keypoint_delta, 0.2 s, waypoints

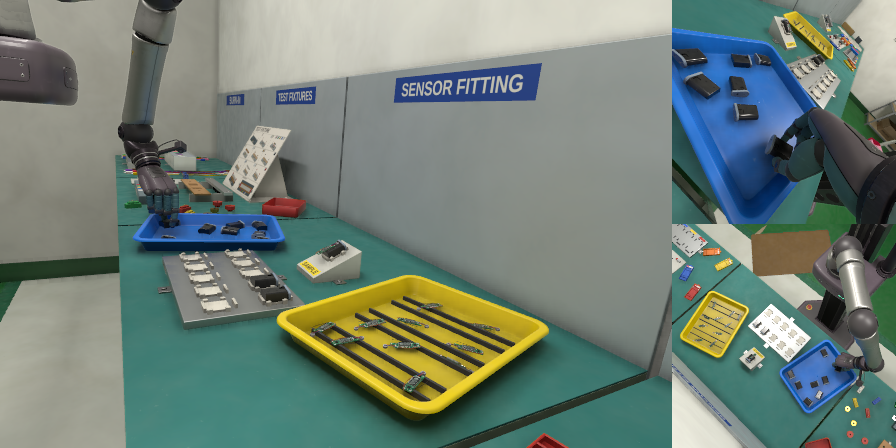R -395 262 1013, 5 100 4, 71 0 -71, 13, tips 14 27 124, 15 67 125, 7 43 64, -10 41 58, -21 40 52. Base. Camera 1096, 2 23 97, 100 -7 0

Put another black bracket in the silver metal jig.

R531457469508499491488500509t501512497i502489497m500501498r500501498l500500500 B500500500
